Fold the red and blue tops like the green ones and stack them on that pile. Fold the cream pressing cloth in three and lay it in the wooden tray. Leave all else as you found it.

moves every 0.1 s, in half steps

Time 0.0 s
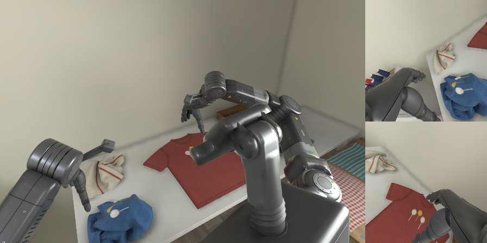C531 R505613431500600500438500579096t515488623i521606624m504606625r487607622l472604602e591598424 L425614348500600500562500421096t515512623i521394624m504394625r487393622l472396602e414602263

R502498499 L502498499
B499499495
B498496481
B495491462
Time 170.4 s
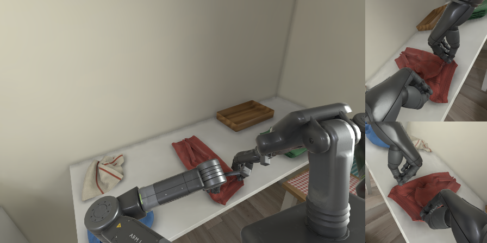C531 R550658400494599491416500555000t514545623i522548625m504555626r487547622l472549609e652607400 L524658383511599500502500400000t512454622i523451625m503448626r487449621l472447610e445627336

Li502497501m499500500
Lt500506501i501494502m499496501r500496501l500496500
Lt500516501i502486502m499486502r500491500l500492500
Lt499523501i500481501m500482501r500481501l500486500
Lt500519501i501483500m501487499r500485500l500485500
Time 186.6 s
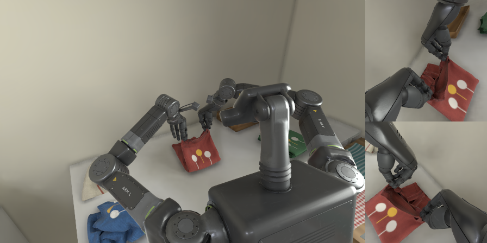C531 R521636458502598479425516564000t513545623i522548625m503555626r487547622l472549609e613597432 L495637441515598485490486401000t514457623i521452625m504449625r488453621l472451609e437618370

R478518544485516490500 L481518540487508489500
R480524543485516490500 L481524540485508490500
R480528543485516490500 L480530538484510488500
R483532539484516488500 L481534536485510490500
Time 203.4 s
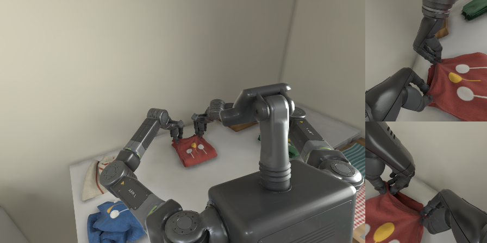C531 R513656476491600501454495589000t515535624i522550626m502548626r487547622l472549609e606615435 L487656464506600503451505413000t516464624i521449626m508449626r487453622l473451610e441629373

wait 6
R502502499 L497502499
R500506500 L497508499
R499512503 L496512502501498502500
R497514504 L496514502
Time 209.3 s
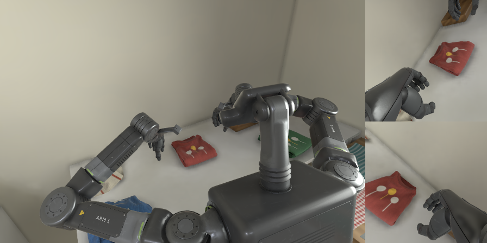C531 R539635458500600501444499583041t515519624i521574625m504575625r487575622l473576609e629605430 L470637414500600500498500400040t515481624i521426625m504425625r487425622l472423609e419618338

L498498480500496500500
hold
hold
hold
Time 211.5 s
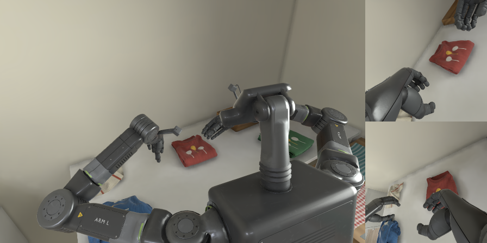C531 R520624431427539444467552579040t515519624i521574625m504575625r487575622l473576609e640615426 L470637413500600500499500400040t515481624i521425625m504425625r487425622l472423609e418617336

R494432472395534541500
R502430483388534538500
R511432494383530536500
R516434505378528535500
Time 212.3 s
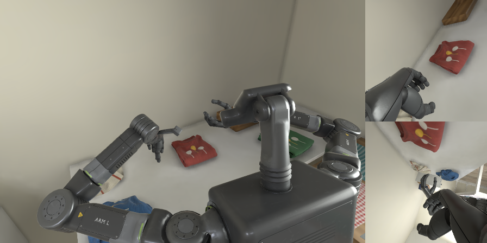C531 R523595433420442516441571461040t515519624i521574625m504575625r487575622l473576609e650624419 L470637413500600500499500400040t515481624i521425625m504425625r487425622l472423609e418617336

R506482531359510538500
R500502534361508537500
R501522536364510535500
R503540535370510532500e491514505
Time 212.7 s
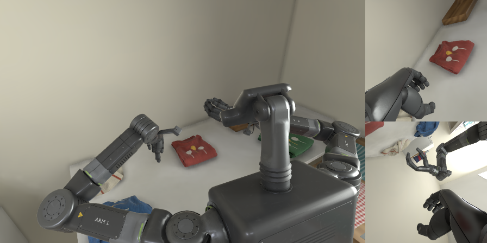C531 R524596442435467568428498430040t515519624i521574625m504575625r487575622l473576609e649627419 L470637413500600500499500400040t515481624i521425625m504425625r487425622l472423609e418617336

R506554531375512529500
R509564525382514525500
R510574519387518523500e493510504
R514580513395520521500e492506502
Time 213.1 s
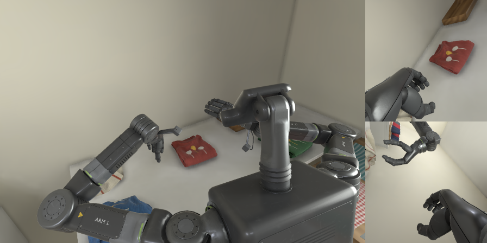C531 R526608448443513581429444458040t515519624i521574625m504575625r487575622l473576609e648629420 L470637413500600500499500400040t515481624i521425625m504425625r487425622l472423609e418617336

R515580506406522519500e495506503
R517578498415524514500e495508503
R519574494424524511500e493506504
R519568490434522508500e495506503
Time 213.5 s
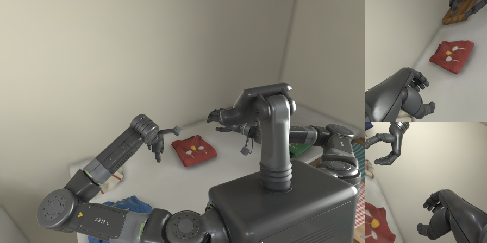C531 R529626449450554567435425512040t515519624i521574625m504575625r487575622l473576609e647630420 L470637413500600500499500400040t515481624i521425625m504425625r487425622l472423609e418617336

R518562488445520507500e496506502
R516548487454518504500e495504503
R516538487465516503500e494502501
R512530489473514501500e496502502
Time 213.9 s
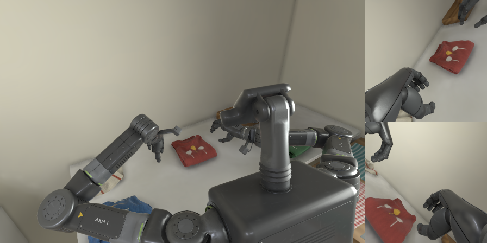C531 R532638446455574550442433546040t515519624i521574625m504575625r487575622l473576609e647631421 L470637413500600500499500400040t515481624i521425625m504425625r487425622l472423609e418617336

R509520491482508501500
R504510495491504500500
R504502498497502499500
hold
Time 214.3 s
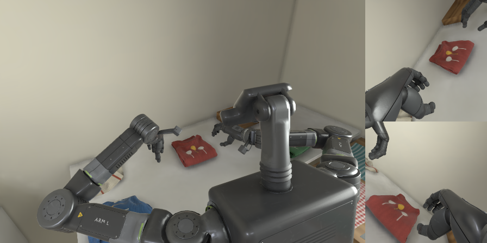C531 R534642445457579544445438557040t515519624i521574625m504575625r487575622l473576609e646632421 L470637413500600500499500400040t515481624i521425625m504425625r487425622l472423609e418617336

hold
hold
R496498497499500498500t500498500i500502500m500501500r500502500l500502500 L515498508503500501500t500502500i500498500m500498500r500498500l500498500
R493498499496498497500t500493500i500507500m500507500r500507500l500508500 L529498516507500501500t500507500i500493500m500493500r500492500l500494500
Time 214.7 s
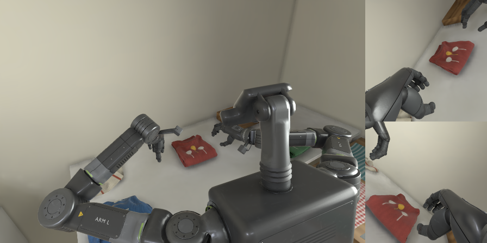C531 R534642444458579544445439557042t515519624i521575625m504575625r487576622l473578609e646631421 L471637414499600501499501400042t515482624i521425625m504424625r487424622l472422609e418617337

R489498501495498496500t500492500i500508500r500508500l500508500 L539500522509498500500t500508500i500493500m500493500
R490498503495498496500 L542502523509498500500l500495500
R489500501495500496500m500502500 L545504524509498500500i500498500l500497500
R488502499495498496500 L547504524512498501500
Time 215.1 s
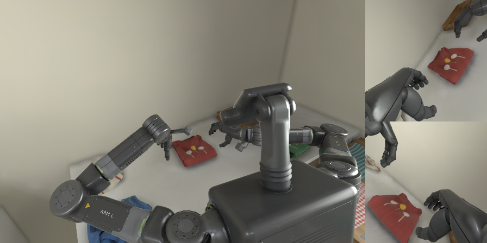C531 R532642445459582541442442558056t515512624i521582625m504582625r487583622l473585609e643630423 L478637419500600506500506400055t515489624i521418625m504418626r487418622l472416609e421618344

R487502500494498494500 L548508526512498501500
R487504500493498492500 L548510526513498500500
R487506500493498492500 L548514526514498501500e519508540
R487508500493498492500 L548518526516498500500
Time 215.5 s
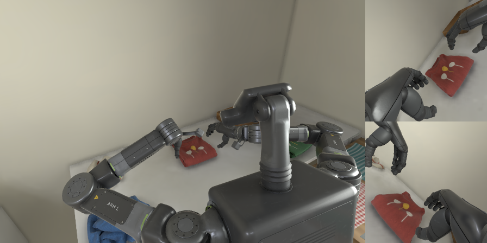C531 R529644445463586536439448560056t515511624i521582625m504582625r487583622l473585609e640629425 L489640425499599516502516401055t515489624i521418625m504418626r487417622l472415609e425620352

R488510502492498493500 L547522524516498500500
R488512502492498493500 L544524522518498499500
R489514501492498493500 L537526518518498499500
R491516500493498490500 L531528515516498500500
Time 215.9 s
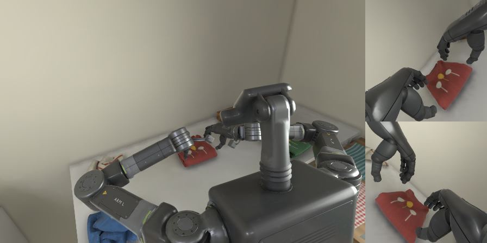C531 R527647446466589531436454561056t515511624i521582625m504582625r487583622l473585609e637629427 L496645430499597526503526403055t515489624i521418625m504418626r487417622l472415609e429624359

R493518499493498490500 L524530510516498500500
R496518500493498492500 L517530507516498500500
R496520497494498494500 L509530504513498500500
R497520499495498496500 L504530500509498500500
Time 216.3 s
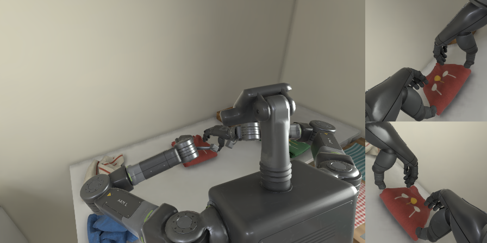C531 R526652446472592526432461563056t515511624i521582625m504582625r487583622l473585609e634629428 L500651432498593536504536407055t515489624i521418625m504418626r487417622l472415609e430630360

R499526498e500504500 L501532497505498502500e499518494
R500530500 L501532497
R502532499 L499532498
R501532497500500500500 L502532499
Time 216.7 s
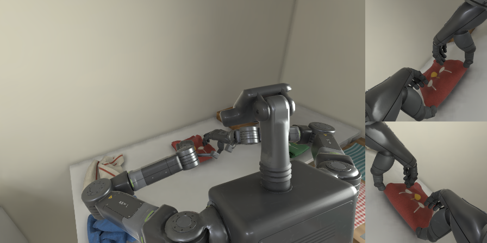C531 R526658446472593525432462563056t515511624i521582625m504582625r487583622l473585609e635631427 L500658432497593537505537407055t515489624i521418625m504418626r487417622l472415609e430634359

R501534497 L499532498
R501532497 L501530497
R500520500 L499518498
hold
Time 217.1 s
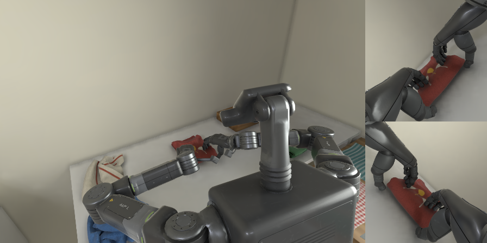C531 R526663446472593525432462563056t515511624i521582625m504582625r487583622l473585609e635634426 L500663432497593537505537407055t515489624i521418625m504418626r487417622l472415609e431638358

hold
R501498497
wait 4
R499498498t500503500i500497500m500498500r500497500l500498500 Lt500496500i500503500m500503500r500503500l500503500
Rt500505500i500495500m500495500r500495500l500495500 L500498500t500494500i500505500m500505500r500505500l500505500
Rt500505500r500495500 Li500505500m500505500r500505500l500505500
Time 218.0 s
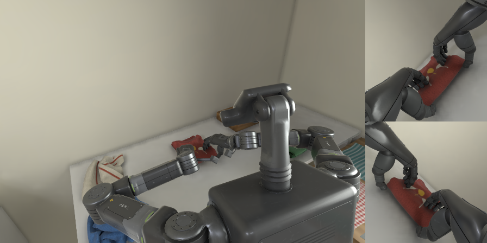C531 R526663446472593525432462563050t515515624i521579625m504579625r487580622l473581609e635634426 L500663432497593537505537407048t515485624i521422626m504421626r487421622l472419609e431638358

R500498500t500504500i500495500m500495500r500495500l500496500 Lt500496500i500505500m500505500r500505500l500505500
Rt500504500i500495500m500495500r500495500l500496500 Lt500496500i500505500m500505500r500505500l500505500
Rt500504500i500495500r500495500l500495500 Li500505500m500505500r500506500l500505500
Rt500504500i500495500m500495500r500495500l500495500 Lt500496500i500505500m500506500r500506500l500505500
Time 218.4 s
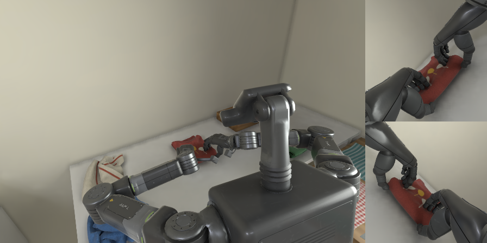C531 R526663446472593525432462563039t515519625i520573625m504574625r487574622l472576609e635634426 L500663432497593537505537407038t515481624i521427626m504427626r487427622l472425609e431638358

Rt500504500i500495500m500495500r500495500l500495500 Lt500496500i500505500m500506500r500506500l500505500
Rt500504500i501495500r500495500l500495500 Lt500496500i500506500m500506500r500506500l500505500
Rt500505500i501495500m500495500r500494500l500495500 Lt500496500i500506500m500506500r500506500l500505500
Rt500505500i500495500m500496500r500494500l500495500 Lt500496500i500506500m500506500r500506500l500505500
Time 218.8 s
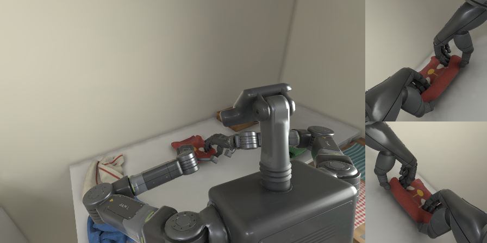C531 R526663446472593525432462563029t515524625i521568626m504568625r487567622l472570609e635634426 L500663432497593537505537407027t515476624i521434626m504435626r487435622l472431609e431638358

Rt500505500i500494500m500495500r500494500l500495500 Lt500496500i500506500m500506500r500506500l501505500
Rt500505500i500494500m500495500r500494500l500495500 Lt500496500i500506500m500506500r500506500l501505500
Rt499505500i500494500m500495500r500494500l500495500 Lt499495500i500506500m500506500r500506500l500505500
Rt499505500i500494500m500495500r500494500l500495500 Lt499495500i500507499m500506499r500506500l500505500
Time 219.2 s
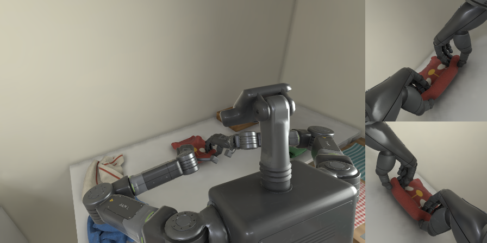C531 R526663446472593525432462563017t515529625i521561626m504562625r487560622l472563609e635634426 L500663432497593537505537407016t515472625i521440626m504441626r487442622l472438609e431638358

Rt500505500i500494500m500495500r500494500l500494500 Lt500495500i500507499m500507499r500506500l500505500
Rt500506500i500493500m500495500r500494500l500494500 Lt500494500i500507500m500506500r500506499l500505500
Rt500506500i500493500m500495500r500494499l501494500 Lt500494500m500506500r500506499l500505500
Rt500507499i500492499m500495500r500494499l501494500 Lt500493499i500507499m500506499r500506500l500505500
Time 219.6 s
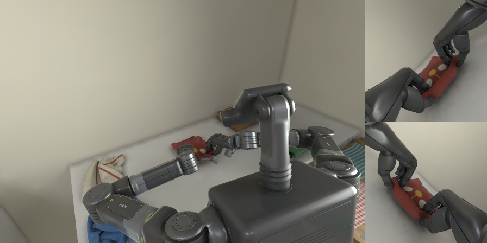C531 R526663446472593525432462563008t515533625i522556627m504557626r487553622l472556609e635634426 L500663432497593537505537407008t515469625i521446627m504447627r487449621l472444609e431638358

Rt500508499i500490498m500494500r500494500l500494500 Lt500491499i500508498m500508499l500506500
Rm500494499r500495500l500494500 Lt501490498i499507498m501504498l500507500
Rt500504499i499495498m500493499 Lt502475492i498514495m501508496
Rm500493499 Lt504462483i497521491m502512493
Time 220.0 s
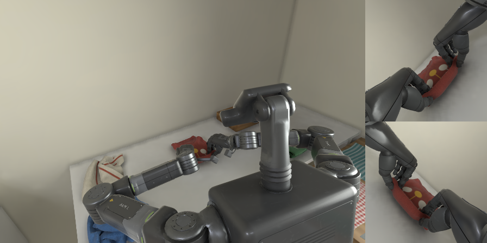C531 R526663446472593525432462563006t515531626i522551626m504552627r487548622l472550610e635634426 L500663432497593537505537407003t515467625i521449626m504448627r487452622l472451609e431638358

Rt501514496i499493497m500497498 Lt505459480i497523489m501514493
Rt502529490i498486494m500495496
Rt505541482i497480491m501492494
Rt506544479i497478489m501490494
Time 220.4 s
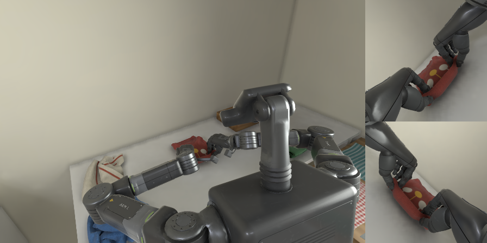C531 R526663446472593525432462563003t514533626i521550625m504552626r487549622l472549609e635634426 L500663432497593537505537407002t516466625i522449626m509448627r487452622l472451609e431638358

Rt506543479
R500498500m500489494 L500500500
hold
R498500501 L498500501
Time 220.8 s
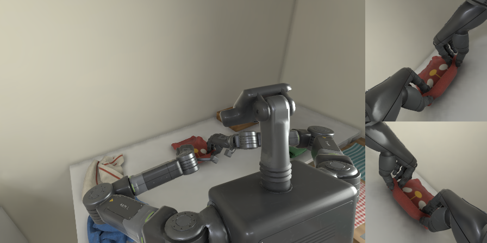C531 R526663446472593525432462563003t515535625i522551626m503553626r487549623l472549609e635634426 L500663432497593537505537407002t516466625i522449626m509448627r487452622l472451609e431638358

R498500501 L498498501501500497500
R498500501 L499498503
R499500503
R499500503 L499500503
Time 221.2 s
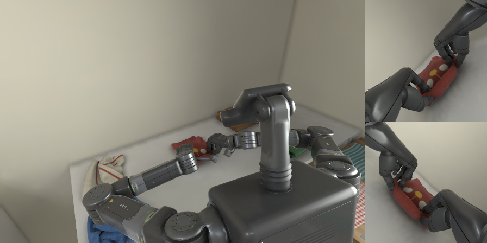C531 R525663447472593525432462563003t515535625i522551626m503553626r487549623l472549609e635635426 L499663433499593537505538407002t516466625i522449626m509448627r487452622l472451609e431638357

R499500503
R498500501 L499500503
R498500501
R498500501 L499500503
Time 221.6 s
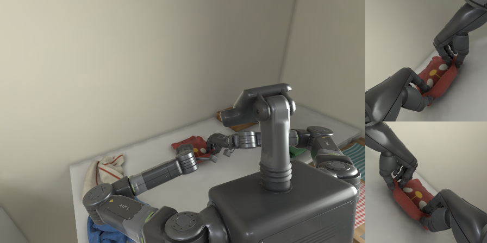C531 R525663447472593525432462563003t515535625i522551626m503553626r487549623l472549609e634635427 L499663434499593538505538407002t516466625i522449626m509448627r487452622l472451609e431638358

R499500503
L498500501
R498500501 L498498501
R498500501500502500500
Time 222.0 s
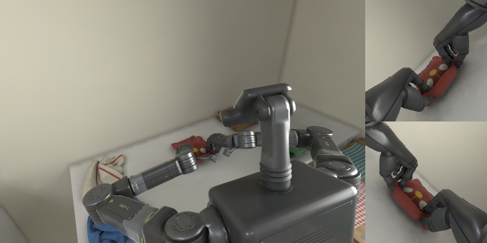C531 R525663447472593525432462563003t515535625i522551626m503553626r487549623l472549609e634635427 L499663434499593537505538407002t516466625i522449626m509448627r487452622l472451609e431638357

L499498503
hold
R500498500
hold
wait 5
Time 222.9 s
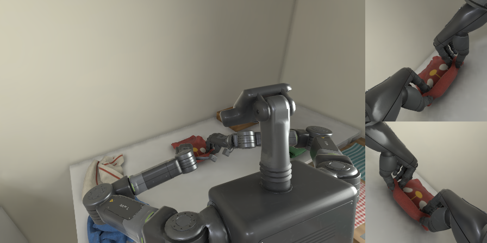C531 R524663448472593525432462563003t515535625i522551626m503553626r487549623l472549609e634635427 L499663435498593538505538407002t516466625i522449626m509448627r487452622l472451609e431638358

R498486501 L500486500
R497472504 L500472500
R498458505502500499500 L498460501e497472506
R497454504 L498456501
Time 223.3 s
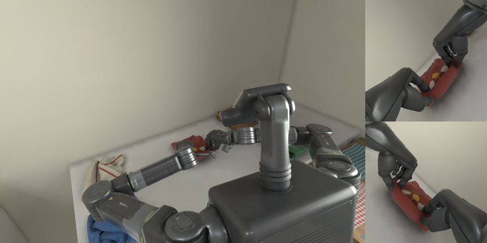C531 R524658449473593526432462563003t515535625i522551626m503552626r487549623l472549609e633633428 L499658435499593538505538407002t516466625i522449626m509448627r487452622l472451609e430636358

R496450505 L496450502501500502500
R495448507e491466509 L496446505
R494442510 L495440507
R493438513 L493438508
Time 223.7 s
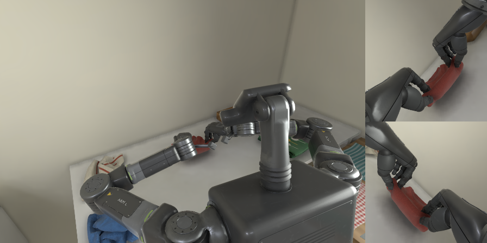C531 R523648451473593526432462563003t515535625i522551626m503552626r487549623l472549609e631626429 L498648436498593538505538408002t516466625i522449626m509448627r487452622l472451609e430630360

R491432516 L491432512
R491430516 L489430517t504460480e500458509
R489426517 L490426519
R489424517 L490424519
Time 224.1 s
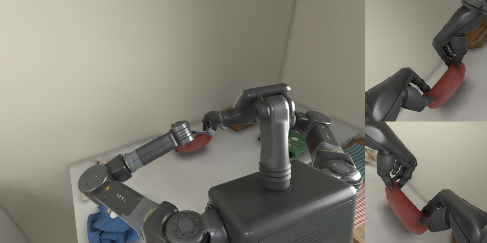C531 R521635454473593526432463563003t515535625i522551626m503553626r487549623l472549609e628620431 L496635440498593538505538408002t516466625i522449626m509448627r487452622l472451609e431622362

R489424517 L491424516
R492428514e480458504 L492426514
R492430511 L492430511
R494432510 L494432510
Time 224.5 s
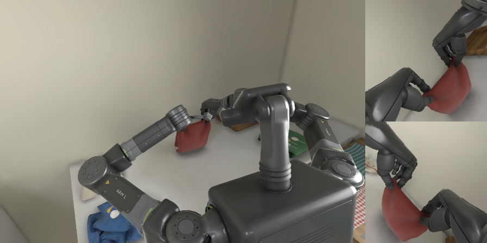C531 R519621457473593526432463563003t515535625i522551626m503552626r487549623l472549609e625612432 L494621443498593538505538408002t516466625i522449626m509448627r487452622l472451609e432615364

R493438508 L495438507
R496444509 L495442507
R497448506 L495450507e506470503
R496452505 L496454505
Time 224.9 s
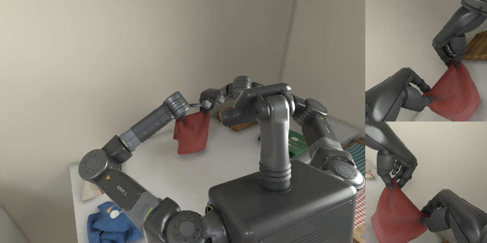C531 R518612459473593526432463563003t515535625i522551626m503552626r487549623l472549609e621607432 L493612445498593538505538407002t516466625i522449626m509448627r487452622l472451609e434609366

R497456504 L497456504
R496462502 L498462501
R498474501 L498474501
R500488500
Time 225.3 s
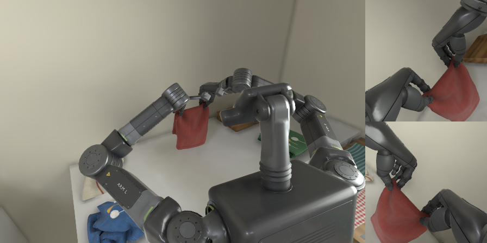C531 R517605460473593526432463563003t515535625i522551626m503553626r487549623l472549609e619603432 L492605445498593538505538408002t516466625i522449626m509448627r487452622l472451609e435605366

hold
hold
hold
hold
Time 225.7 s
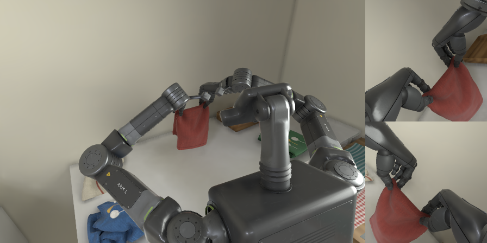C531 R517605460473593526432462563003t515535625i522551626m503553626r487549623l472549609e619603432 L492605446498593538505538408002t516466625i522449626m509448627r487452622l472451609e435605366

hold
hold
hold
hold
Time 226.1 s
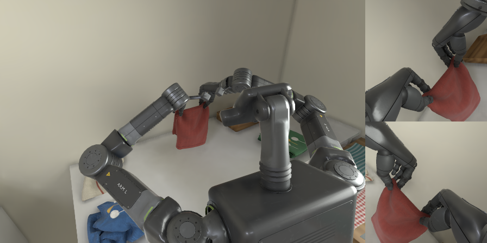C531 R517605460473593526432462563003t515535625i522551626m503553626r487549623l472549609e619603432 L492605446498593538505538408002t516466625i522449626m509448627r487452622l472451609e435605366

hold
hold
hold
hold
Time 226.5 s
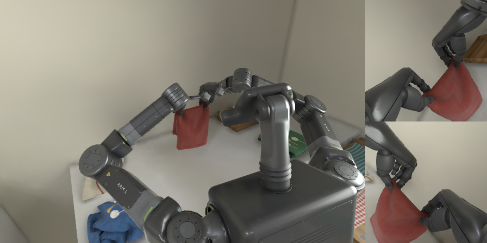C531 R517605460473593526432462563003t515535625i522551626m503553626r487549623l472549609e619603432 L492605446498593538505538408002t516466625i522449626m509448627r487452622l472451609e435605366

hold
hold
hold
hold
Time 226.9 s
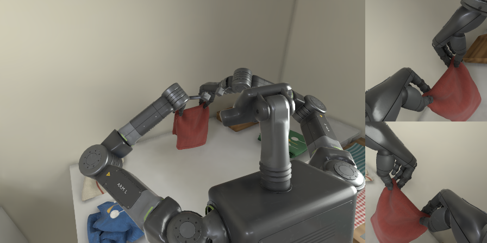C531 R517605460473593526432462563003t515535625i522551626m503553626r487549623l472549609e619603432 L492605446498593538505538408002t516466625i522449626m509448627r487452622l472451609e435605366

hold
hold
hold
B500500498
B500500489
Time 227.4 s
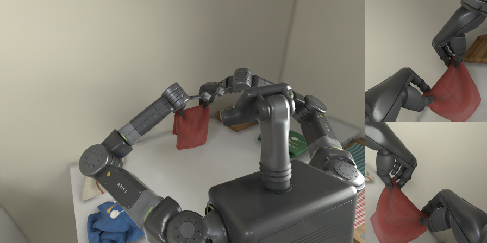C531 R518605460473593526432462563003t515535625i522552626m503553626r487549623l472549609e619603432 L493605446498593538505538408002t516466625i522449626m509448627r487452622l472451609e435605367

B500500473
B501500456
B501500442
B501500434
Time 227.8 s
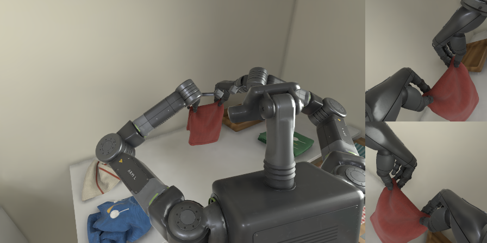C531 R535605464476593529440463571003t514535625i522551626m503553626r487549623l472549609e632603424 L508605452502593538494538408002t516466625i522449626m509448627r487452622l472451609e442605381

B500500431
B500500433
B500500439
B501501451
